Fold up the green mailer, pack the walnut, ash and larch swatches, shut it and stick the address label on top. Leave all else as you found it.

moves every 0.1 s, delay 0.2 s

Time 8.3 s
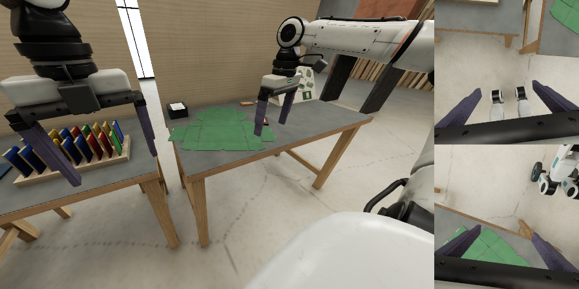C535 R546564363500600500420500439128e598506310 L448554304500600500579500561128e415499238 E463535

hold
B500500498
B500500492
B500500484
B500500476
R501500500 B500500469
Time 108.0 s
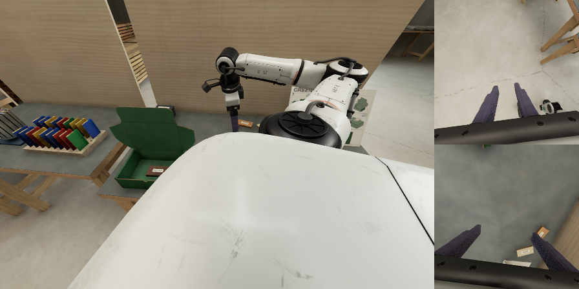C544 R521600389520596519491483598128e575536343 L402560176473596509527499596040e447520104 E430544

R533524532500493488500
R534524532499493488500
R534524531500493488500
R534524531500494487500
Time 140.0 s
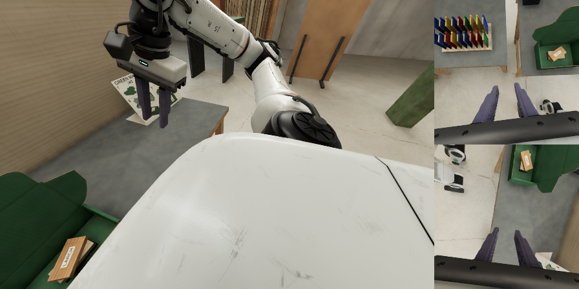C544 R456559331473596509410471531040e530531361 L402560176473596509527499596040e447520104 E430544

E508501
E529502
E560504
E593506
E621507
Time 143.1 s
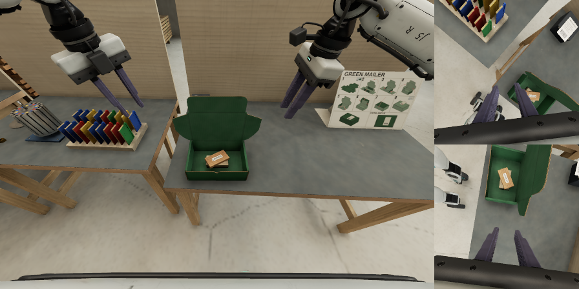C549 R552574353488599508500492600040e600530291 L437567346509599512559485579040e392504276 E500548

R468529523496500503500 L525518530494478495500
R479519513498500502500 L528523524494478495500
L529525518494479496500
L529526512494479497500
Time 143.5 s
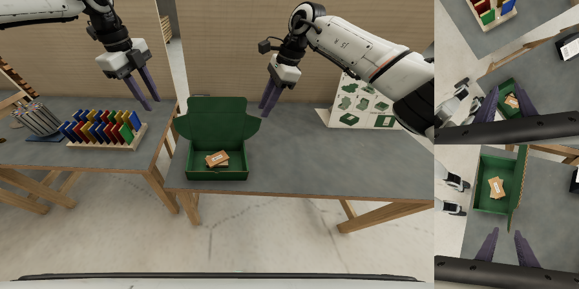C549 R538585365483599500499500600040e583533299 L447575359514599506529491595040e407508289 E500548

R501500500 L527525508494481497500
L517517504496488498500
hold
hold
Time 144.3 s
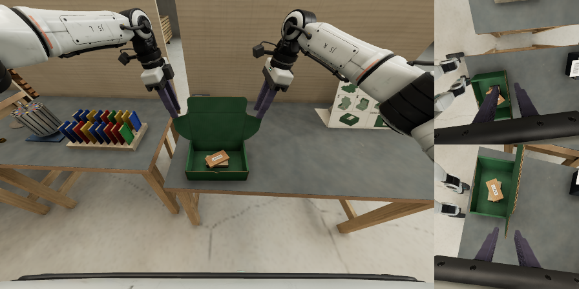C549 R538586365483599500499499600040e583533299 L459586365517598501499500600040e417515295 E500548

R495525501 L504525501
R495525501 L504526501
R497516500 L503517501
R498507499500500500496 L502507499500500500496
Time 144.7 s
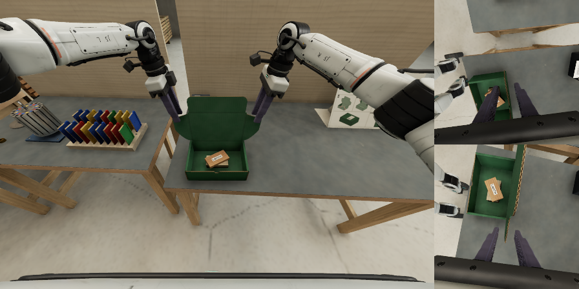C549 R536594366483599500499500600036e582537299 L460594365517598500499500600036e418518296 E500548

hold
R500500501500500500496 L500500500500500500496
R500500500500502500500 L500500500500499500500
R500500498500507500496 L500500498500493500496
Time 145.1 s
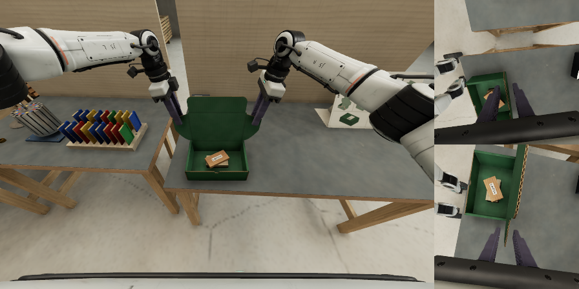C549 R536596366483599500499500600028e582538299 L461596365517598500499500600028e418519297 E500548

R500500495500513501500 L500500496500487500500
R500500494500516501496 L500500495500484500496e493489495
R499500495500517500500 L501500495500484500500
R499500495500517500496 L501500495500483500496
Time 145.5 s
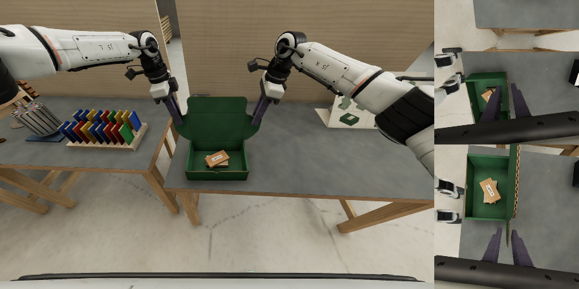C549 R536596364483598503515500599020e586539298 L461596363517598503483500598020e416517295 E500548

R498500495500516500500 L501500495500483500500
R498500495500516500496e508496497 L501499495500484500496
R498500495499517500500e506496497 L502499495500484500500
R498500495499517500497 L503500495500483499497
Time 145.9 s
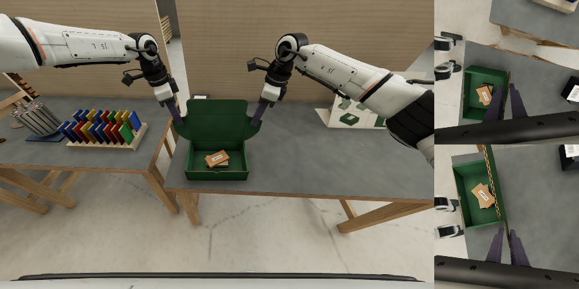C549 R535595362484598508539499592012e590538297 L461595361515599507459500591012e413512293 E500548

R497500496500516500500 L504500496500483499500e495497498
R496500496500516500497 L504500496500484500497e497498499
R495500496500517501500 L504500496500484500500
R497500496500517500497 L503500496500483500497
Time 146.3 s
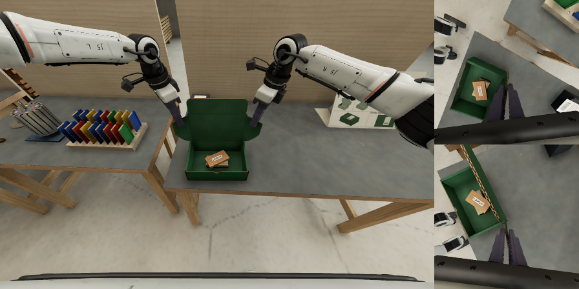C549 R534596360486598511561500579005e592538296 L463596359514598511438500578004e412511292 E500548

R497500496500517500500 L504500496500483500500e501497499
R498500497500517500500 L502500497499483500500
R497500498500517500500 L503500497499483500500
R497500498500517500500 L503500497499483501500
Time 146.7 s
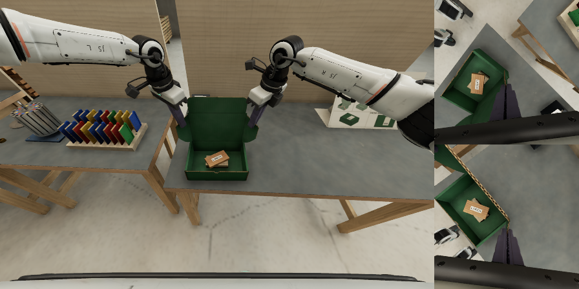C549 R532596358489598514579500562002e592538296 L465596358511598514420500560002e412509291 E500548

R496500498500518500506 L503500497500482501506e505497501
R496500498500517500500 L503500497499482500500
R496500498499517500500 L504500498499483500500e504503503
R496500498499517500500 L504500498499483500500
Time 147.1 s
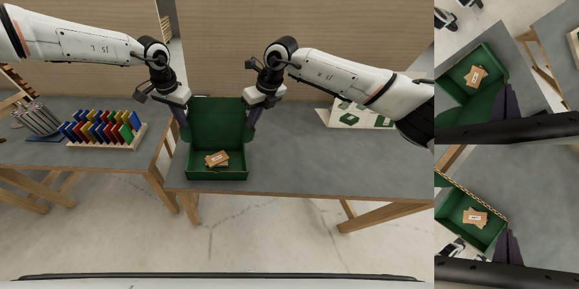C549 R530596357493598516592500540002e591538296 L466596357507598517408500538002e414507291 E500548

R496501497500517499500 L505501498500483500500
R495502493502517500500 L505502494501484500500
R495504489504516500500 L505504489503484500500e501494497
R496508484506514501500 L504508483506485500500e494496496
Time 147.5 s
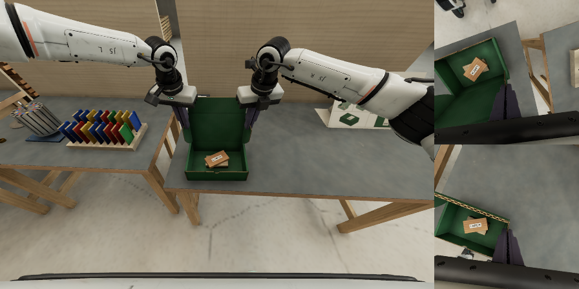C549 R528596356497598519599500516002e589537297 L468596355503598519401500514002e417506292 E500548

R496512480508512501500 L504512479508487499500e489498495
R497516478509510502500 L503516477509491498500e485503496
R498519478511507503506 L502519477511494497506e483511498
R499522480512503502500 L501522479512496498500e486516501
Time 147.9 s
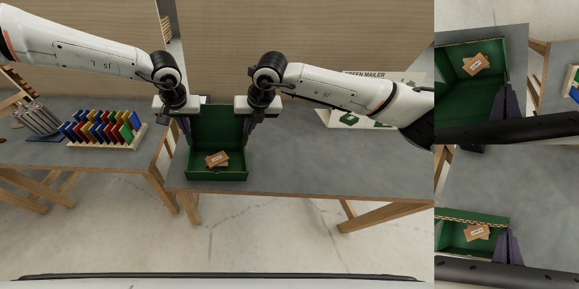C549 R527599349500594534600501497003e595540295 L470599349499594534400501496003e413504290 E500548

R500524482513501501500 L500524481513499499500e488519503
R501525485513500501500 L500525484513500500500e494520506
R501526487514499500500 L500526487513500500500e501522509
R501527489514499500500 L500527489514500500500e506527512
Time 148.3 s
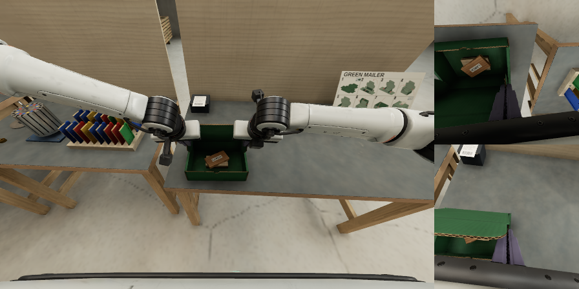C548 R526606341499584555600504495003e601546291 L470606341500583555400504494003e408511291 E500548

R500526490514500501500 L500526491514500499500e510531513
R500522493510500501500 L500521494511500499500
R500517496506499500500 L500516497507500500500
R492514494504499501500e489492510 L500513498505500500500
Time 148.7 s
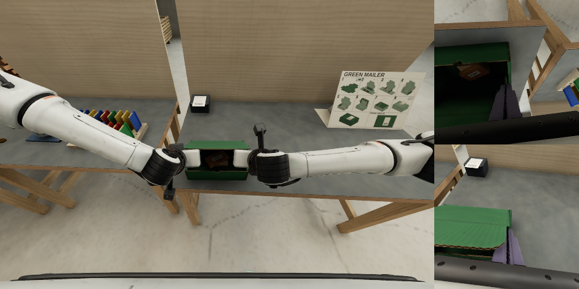C549 R526615337498569572600506497003e602555288 L471615336501569572400506495002e411523295 E500548

R489514493504498502500e472458526 L500513498504500500500
R498512497504498500500e463440529 L501511498504501500500
R504508500501498498500e476458516 L503507499
Re492484504
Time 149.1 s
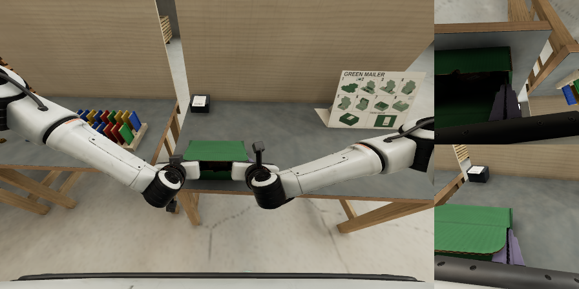C549 R526619335498561579600507497002e592542296 L470619335501562579400507495002e413530297 E500548

R502503501498500500500
R501503500 L501502501499500500500
hold
hold
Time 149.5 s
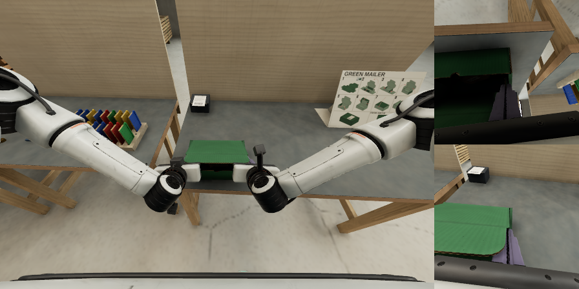C549 R526619335498561579600506498002e590538297 L471619335501561579400507496002e414530297 E500548

R500503500498499500522 L500502501499500500490
hold
hold
hold
hold
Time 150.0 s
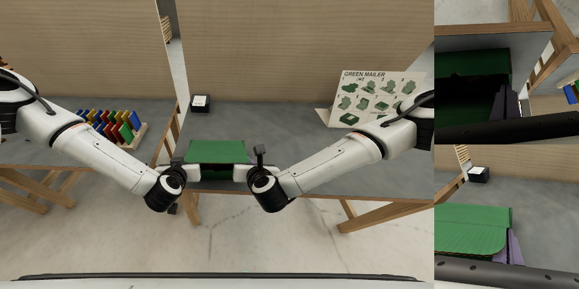C549 R526620335498562579600506498023e590538297 L471619335501561579400507496002e414530297 E500548

hold
R500497497
R500487483
R504479473e504492499
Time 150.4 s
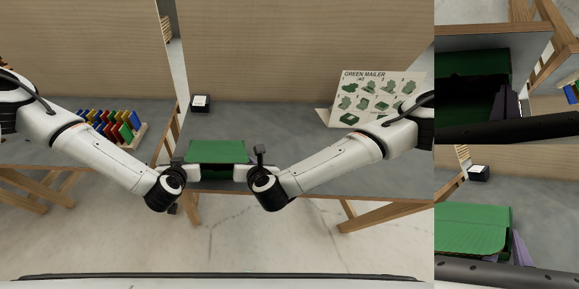C549 R526619335498562578600506498024e590538297 L471619335501561579400507496002e414530297 E500548

R518483479e512485493 L500502500
R530492490e506461494
R529496497495500503512e507446489
R516495502487501509500e530459475
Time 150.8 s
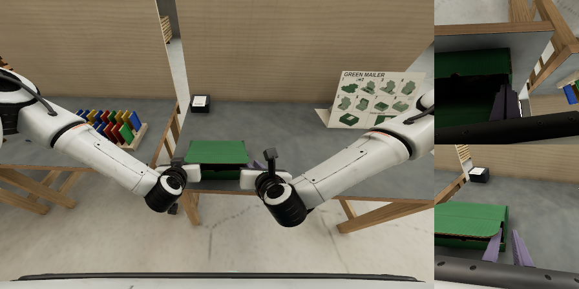C549 R533613326497562578600506498024e593529295 L470620335501561579400507496002e414531297 E500548

R506494503480501513500e552483461
R502493503479501516500e551496458
R500491502480502518500e541502461
R500491500481504518500e534508466
